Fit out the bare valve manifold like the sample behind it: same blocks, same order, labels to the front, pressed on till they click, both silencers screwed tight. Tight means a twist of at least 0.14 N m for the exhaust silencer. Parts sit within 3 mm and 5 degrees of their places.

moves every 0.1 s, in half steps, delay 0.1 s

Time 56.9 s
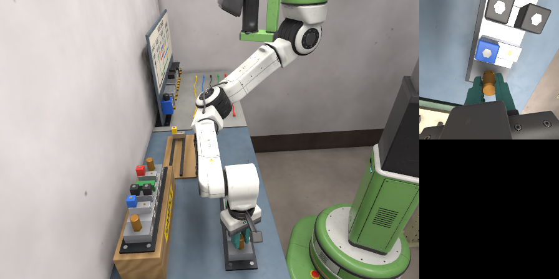C534 R513665362500600500593500536022e499598443

R500504498498622500500
R500504498500620500500e516530504
R500504498500620500500
R500504498500620502500
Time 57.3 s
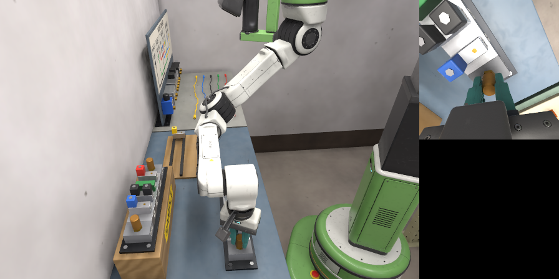C534 R513665362500600501588500452022e502603443

R500504498500622500500
R500504500500622500500e522532503
R500504500500620502500
R500504500500620500500
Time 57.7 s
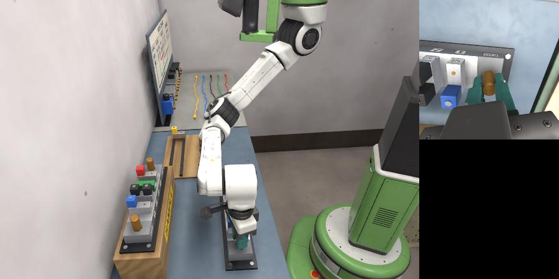C534 R513665362500600500520500402022e506608444

R500504500500622500500
R500504500500614500500
R500504500500572500500
R500504500500528500500
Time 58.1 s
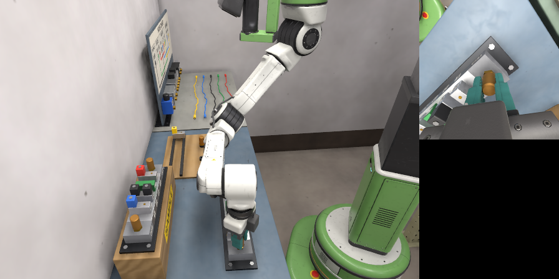C534 R513665362500600500443500418022e510614445

hold
R500504500500502500500
hold
R500500500500500500500
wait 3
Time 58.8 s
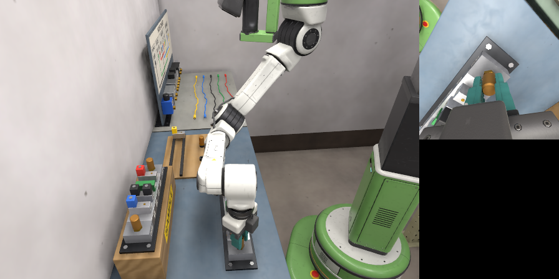C534 R513665362500600500438500421022e510615445

R500500500500500500514
R500500500500500500508
hold
hold
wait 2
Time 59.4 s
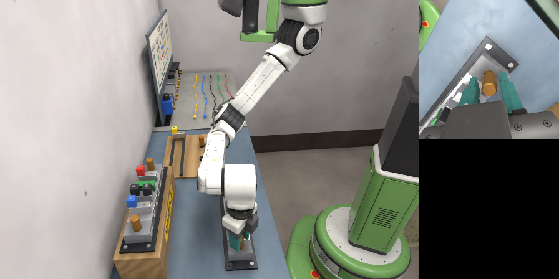C534 R513665362500600500438500421035e510615445

R500498500500496500500
R500500500500462500500e480476500
R500502500500418500500
R498502500500390500500
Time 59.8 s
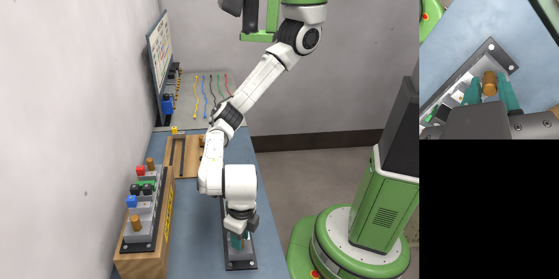C534 R513665362500600500454500411030e509613445

R500502500500384500500
R500500500500382500500
R502498500500382500500
R500498500500382500500
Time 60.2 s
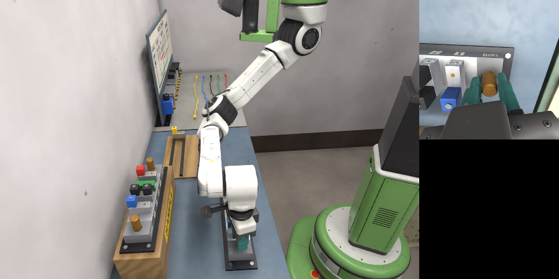C534 R513666362500600500536501407030e504606444

R500498500500382500500
R500498500500382498500e488480498
R502498500500384498500
R500500500500384500500
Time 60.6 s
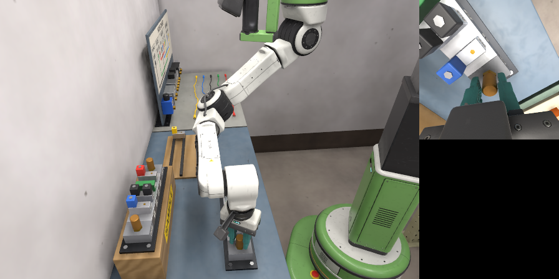C534 R513665362500600501594500466030e501600443

R500498500500382500500
R500498500500382500500
R500498500500382498500e492484498
R500500500500382498500
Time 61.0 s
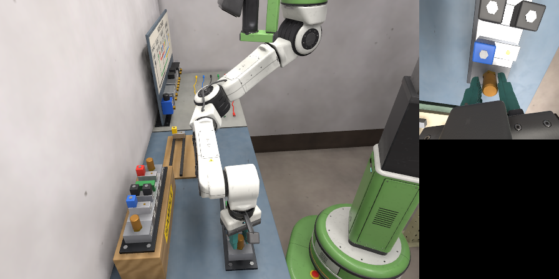C534 R513665362499600500587501549030e498595442

R500500500500382500500
R502498500500382500500
R502498500500382500500
R500498500500384500500
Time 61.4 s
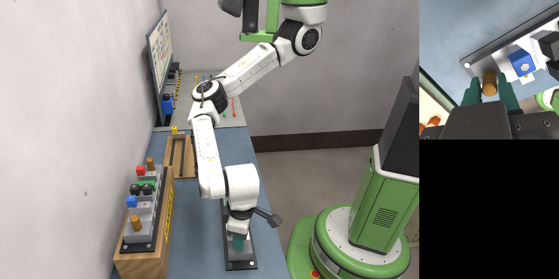C534 R513665362499600500520500598030e497591441

R500498500500384500500e496488498
R500500500500382498500
R502500500500384498470
R500498500500420500500
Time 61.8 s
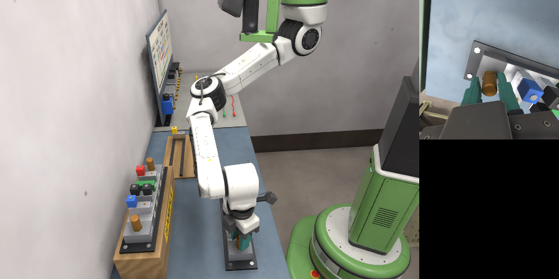C534 R513665362500600500439500580030e495588441

R500498500500466500500
hold
hold
hold
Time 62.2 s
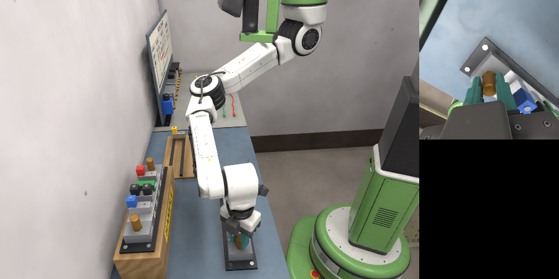C534 R513665362500600500421501562023e495586440

R500500500500504500500
R500500500500540500500
R500500500500584500500
R500500500500610500500e506520504
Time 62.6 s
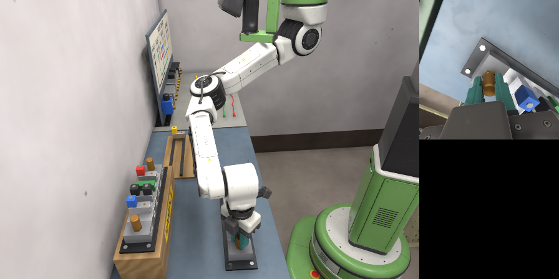C534 R513665362500600500435500576022e495587440

R500500500500616500500
R500500500500618500500
R500500500500618500500
R500500500500618500500
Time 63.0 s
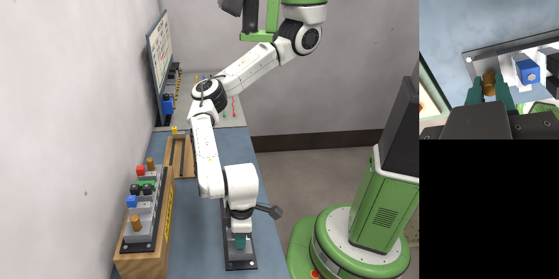C534 R513665362500600500513500599022e496590441

R500500500500618500500e508524504
R500500500500618500500
R500500500500618500500
R500500498500618500500
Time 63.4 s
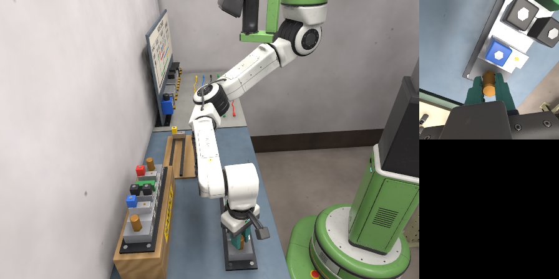C534 R513665362500600500584500555022e497594442

R500500498500618500500
R500500498500618500500e514526502
R500500498500618500500
R500500498500618500500
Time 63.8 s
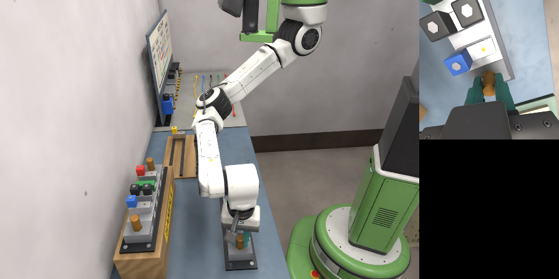C534 R513665362500600500596500472022e499599443

R500500498500618500500
R500500498500618500500e516526502
R500500498500618500500
R500500500500618500500
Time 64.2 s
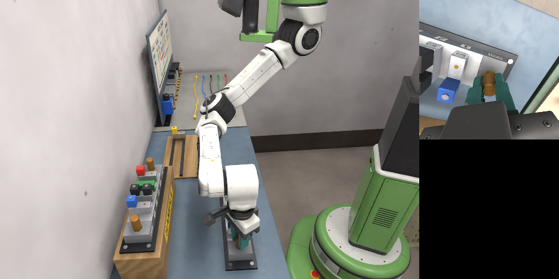C534 R513665362500600500542500409022e502604444

R500500500500618500500
R500500500500618500500e522530503
R500500498500614500500
R500500500500578500500
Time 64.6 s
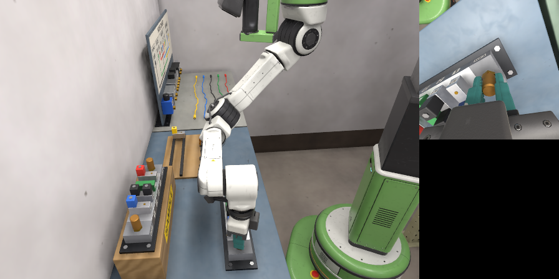C534 R513665362500600500459500409022e506609444

R500500500500534500500
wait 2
R500500500500498500514
R500500500500500500508
hold
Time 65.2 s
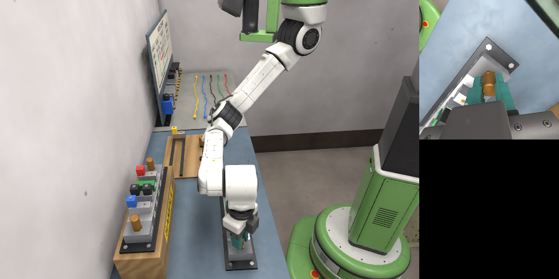C534 R513665362500600500438500422022e508612444

hold
hold
hold
R500498500500496500500
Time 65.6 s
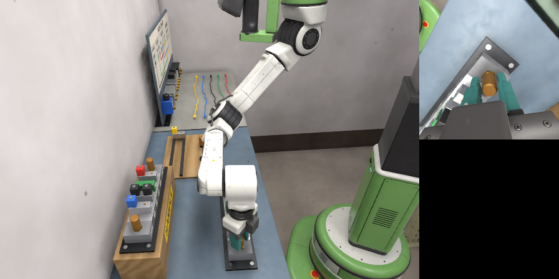C534 R513665362500600500437500422030e508612444

R500498500500460500500
R500500500500416500500
R500500500500390500500
R500500500500384500500
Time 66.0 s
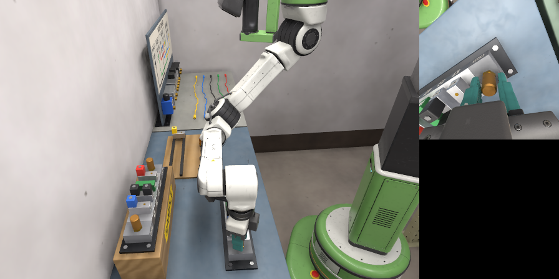C534 R513665362500600501473501404030e506610444

R500498500500382498500e484478500
R500498500500382498500
R502500500500382500500
R500500500498382500500
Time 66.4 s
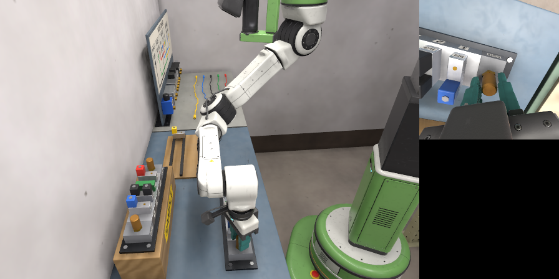C534 R513665362500600501555501416030e503604444

R500498500500382500500
R500498500500384500500e490480498
R502498500500382500500
R500500502500382498500
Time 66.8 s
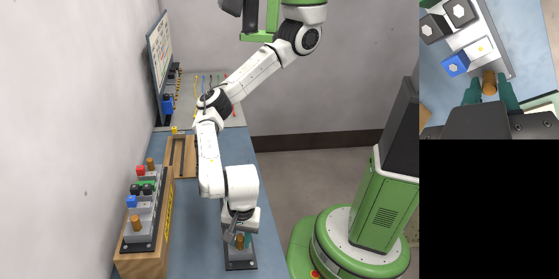C534 R513665362499600500599501486030e500599443

R500498500500382500500
R500500500500384500500
R502500500500382500500e494484496
R500500500500382500500
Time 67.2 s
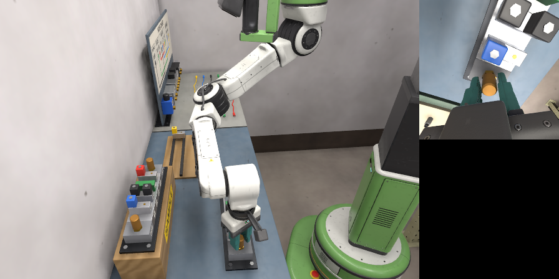C534 R513665362499600500575501566030e498594442

R500498500500382498500
R500498500500382500500
R500500500500382500500
R502500500500382500500e496488498
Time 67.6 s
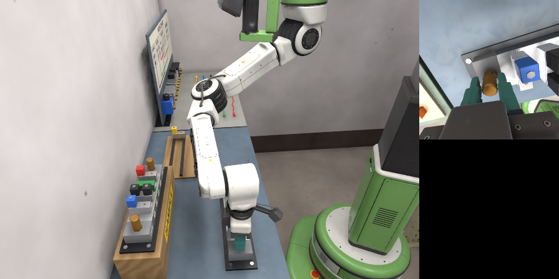C534 R513665362500600499499501600030e496590441

R500498500500384500500
R500500500502386500470
R500498500500420500500
R500498500500466500500
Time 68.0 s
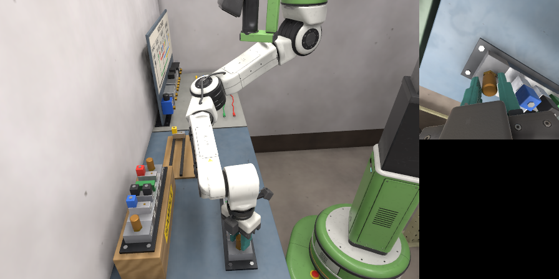C534 R513665362500600500426500567030e495587440

hold
hold
hold
R500500500500504500500
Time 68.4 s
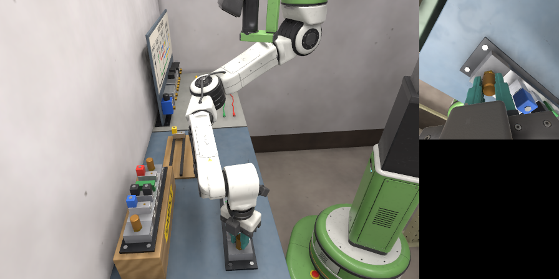C534 R513665362500600500422500562022e495586440

R500500500500538500500
R500500500500584500500
R500500500500610500500e506522506
R500500500500616500500
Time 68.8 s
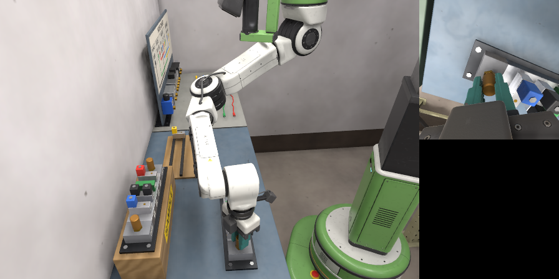C534 R513665362500600500452500587022e495587440

R500500500500618500500
R500500500500618500500
R500500500500618500500
R500500500500618500500
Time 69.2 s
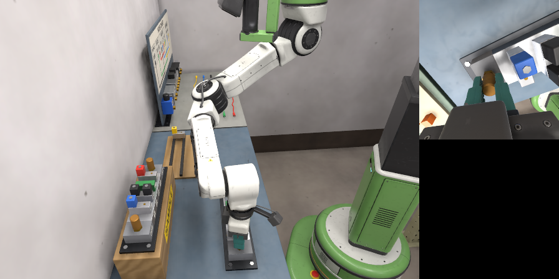C534 R513665362500600500534500594022e496591441

R500500500500618500500e508524506
R500500500500618500500
R500500500500618500500
R500500498500618500500
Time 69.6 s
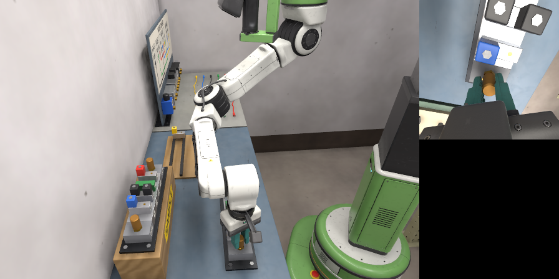C534 R513665362500600500593500536022e498595442

R500500498500618500500e514526502
R500500500500618500500
R500500500500618500500
R500500500500618500500
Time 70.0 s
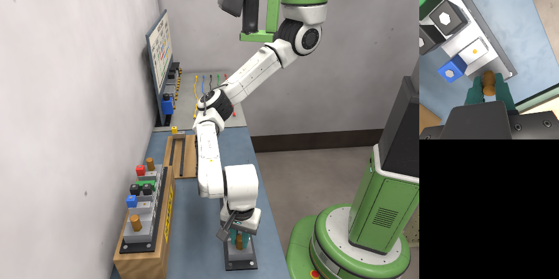C534 R513665362500600500588500453022e500600443

R500500498500618500500
R500500498500618500500e518528502
R500500500500618500500
R500500500500618500500
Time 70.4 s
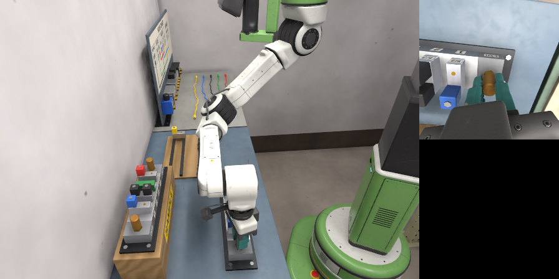C534 R513665362500600500522500402022e503605444

R500500500500616500500
R500500500500614500500
R500500500500580500500
R500500500500534500500
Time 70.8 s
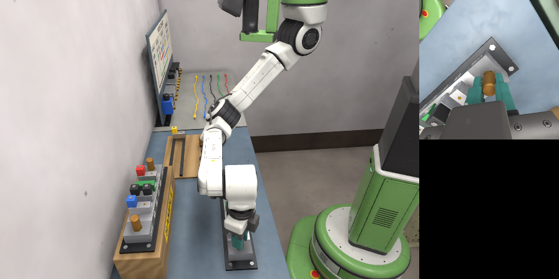C534 R513665362500600500444500417022e507610445

hold
hold
R500500500500500500514
R500500500500500500508
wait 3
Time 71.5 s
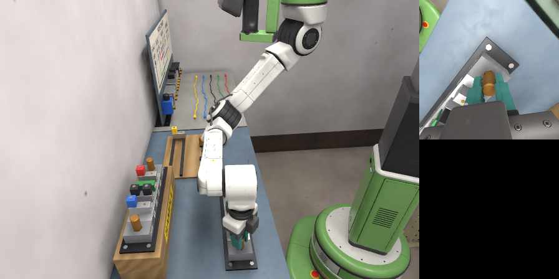C534 R513665362500600500438500422022e507611445

hold
R500500500500482500500
R500500500500438500500e494492498
R500500500500400500500
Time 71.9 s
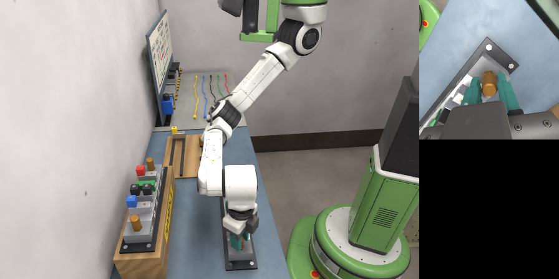C534 R513666362500600500441500419030e507611445

R502500500500386500500
R500498500500384500500
R500498500500382500500
R500498500500382500500
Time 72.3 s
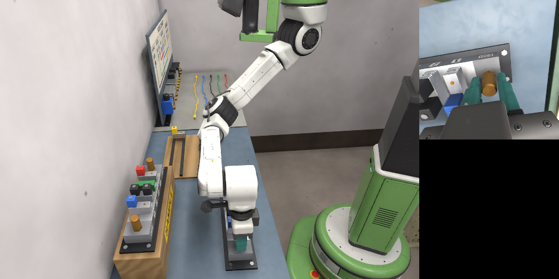C534 R513666362500600500515500401030e504606444

R500500500500382500500e488480498
R500500500500382500500
R502500500500382500500
R500498500500382500500
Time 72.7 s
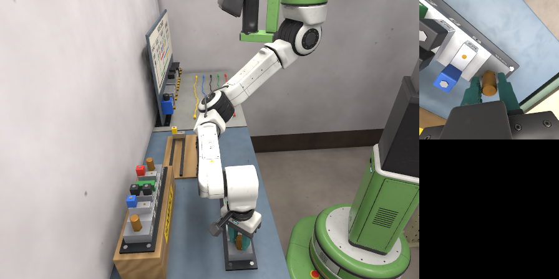C534 R513666362500600500585500447030e501601443

R500498500500382498500
R500498500500382498500
R500500502500384500500e492484500
R500500500500384500500
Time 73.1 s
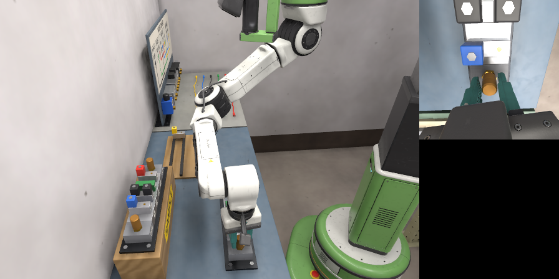C534 R513666362500600500596500529030e498595442

R500500500500382500500
R500498500500382500500
R500500500500382500500
R500498500500382498500e496488498
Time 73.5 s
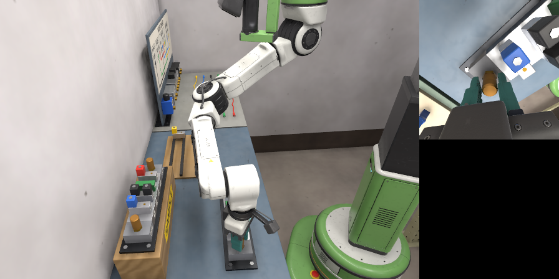C534 R513666362499600500541500591030e497591441

R502498500500382498500
R500500500500382500500
R500500500500382500500
R500500500500400500471
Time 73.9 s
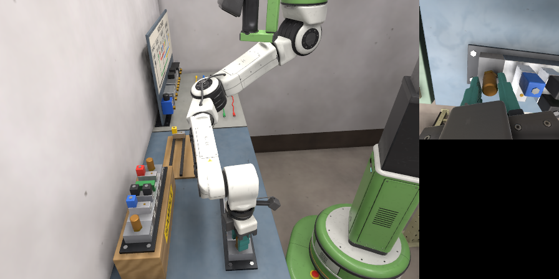C534 R513666362500600499457500590030e496588441

R500498500500444500500
hold
hold
hold
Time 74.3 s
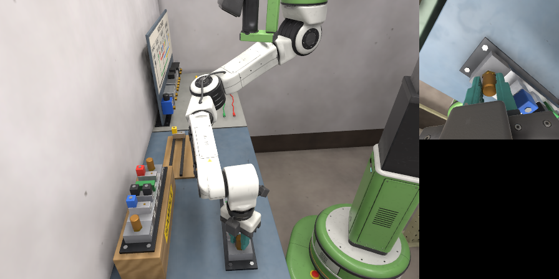C534 R513666362500600500421500562023e495586440

hold
R500500500500518500500
R500500500500562500500
R500500500500600500500e504518506
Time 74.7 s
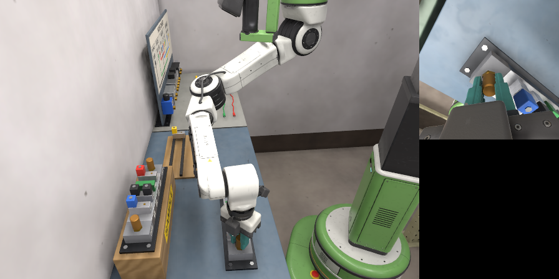C534 R513666362500600500424500566022e495586440

R500500500500614500500
R502500500500616500500
R502500500500618500500
R502500500500618500500e506520506
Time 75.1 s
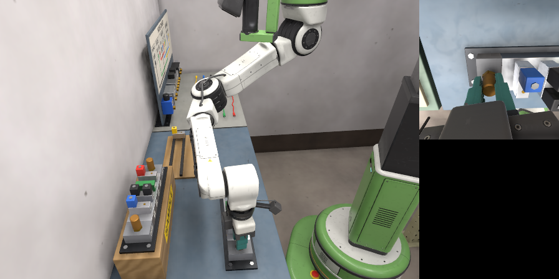C534 R513666362500600500492500600022e496589441

R500500500500618500500
R500500500500618500500
R500500500500618500500
R500500498500618500500e510524504
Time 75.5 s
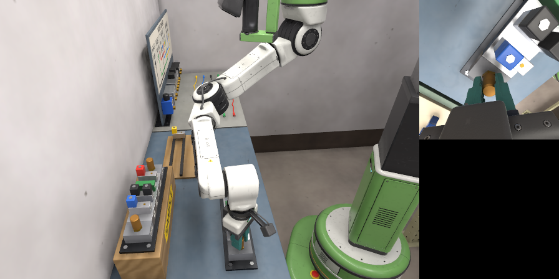C534 R513666362500600500570500571022e497593442

R500500498500618500500
R500500498500618500500
R500500498500618500500
R500500498500618500500e514526504
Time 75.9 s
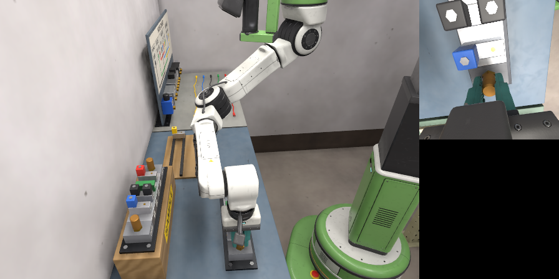C534 R513666362500600500600500494022e499598443

R500500498500618500500
R500500498500618500500
R500500498500618500500
R500500498500618500500e518528502
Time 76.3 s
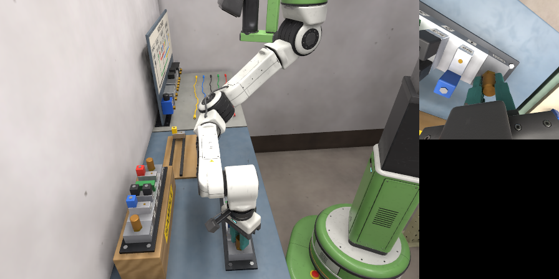C534 R513666362500600500560500420022e502603444

R500500500500618500500
R500500500500618500500
R500500500500618500500
R500500500500600500500
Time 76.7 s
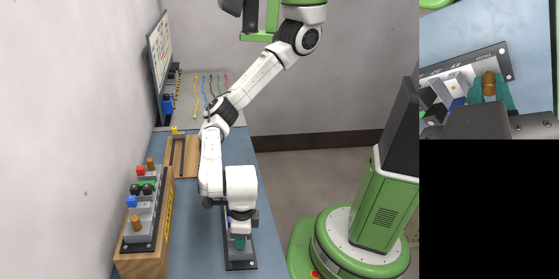C534 R513666362500600500479500402022e505608444

R500500500500556500500
R500500500500520500500
hold
hold
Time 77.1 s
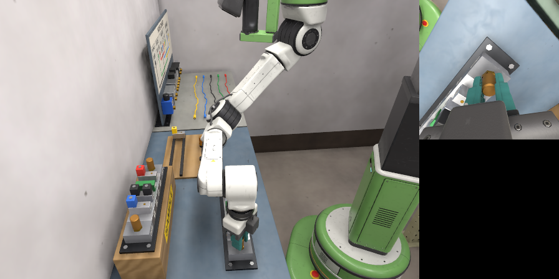C534 R513666362500600500439500421022e507611445

R500500500500502500514
R500500500500502500510
hold
hold
hold
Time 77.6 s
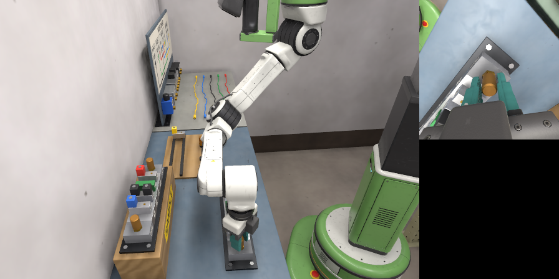C534 R513666362500600500438500421032e507611445

hold
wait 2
R500470500
R500440504500498500500
R493424528500484500500
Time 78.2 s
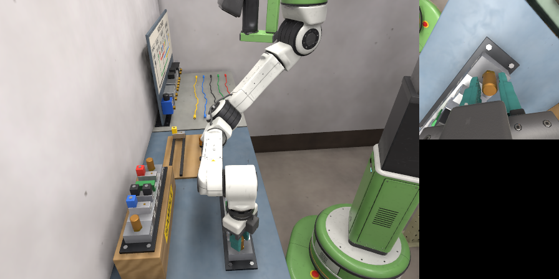C534 R513664362500600500438500422032e507610445

R487430558500468500500e447458547
R480454586500454500500e438456577
R476478603502446500511e446466597
R475494611502444498500e461482607
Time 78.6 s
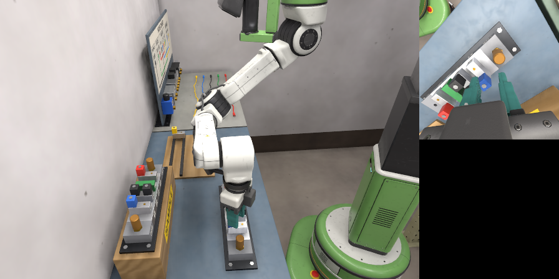C534 R511650372499600499455499411032e497603454

R475500613502442498500
R475502613502442498500
R475500613502442500500
R475500611500442500500
